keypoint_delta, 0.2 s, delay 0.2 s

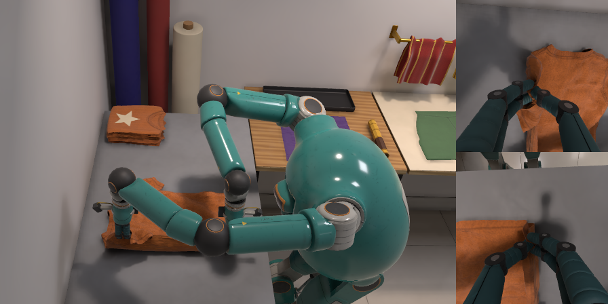R 115 1223 1025, 1 100 -2, 7 -2 -100, 0, tips 0 -5 146, 12 0 145, -12 3 146. L -205 1193 1002, -3 99 10, -2 -10 100, 0, tips 0 5 146, 12 -4 147, -12 -4 147. Base. Camera 1290, 6 65 76, 100 -9 0

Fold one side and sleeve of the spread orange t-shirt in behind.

R497500546503499467503494467t500532478i500480488m500477487 L500499555490502477496499478t500467477i500527484m500526485
